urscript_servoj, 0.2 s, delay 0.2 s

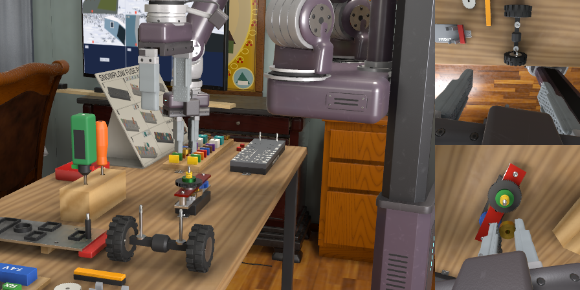R joints -49 37 31 83 0 28 -89, 336 130 146, 0 1 -100, 68 73 1, 22. L joints 63 -3 32 110 0 40 -63, 197 460 310, 0 0 -100, 0 -100 0, 94. Torso joints 835. Base. Camera -306 1345 461, 41 -89 -22, -91 -42 2
servoj([-0.8522, 0.6504, 0.5478, 1.4406, 0.0082, 0.4920, -1.5509]) # right
rq_move(195) # right
servoj([1.0993, -0.0474, 0.5633, 1.9222, -0.0007, 0.7040, -1.0990]) # left
rq_move(0) # left
set_torso([0.835])
set_base([0.000, 0.000, 0.0000])

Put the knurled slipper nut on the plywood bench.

servoj([-0.6530, 0.7354, 0.5480, 1.3783, 0.0018, 0.4712, -1.7434]) # right
rq_move(254) # right
servoj([1.1002, -0.0466, 0.5632, 1.9214, -0.0008, 0.7040, -1.0997]) # left
set_base([0.000, 0.000, -0.0001])
